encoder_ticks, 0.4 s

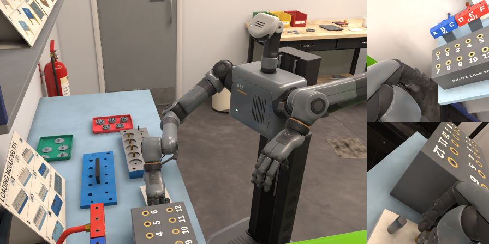R joints 51 21 -50 84 57 -63 -7, 609 76 53, 1 0 -100, 44 90 0, 0, tips 17 40 124, 24 56 125, 6 57 125, -13 40 65. L joints 62 142 -51 138 112 -49 28, 425 404 330, -1 0 -100, -100 -7 1, 96, tips 17 13 122, 29 -106 123, 6 -107 125, -18 -107 121. Torso joints 642. Base. Camera 1100 965 928, -49 -74 -46, -83 55 1
2631,2289,1483,3005,2694,1336,1967,0,17,40,124,24,56,125,6,57,125,-13,40,65,2749,3665,1469,3617,3320,1487,2366,96,17,13,122,29,-106,123,6,-107,125,-18,-107,121,642,0,0,2048

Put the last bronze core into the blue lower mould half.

2617,2351,1523,3098,2715,1288,1981,0,17,47,122,24,52,123,6,51,123,-13,40,60,2749,3665,1471,3618,3319,1486,2368,96,17,13,122,29,-106,123,6,-107,125,-18,-107,121,642,0,0,2048
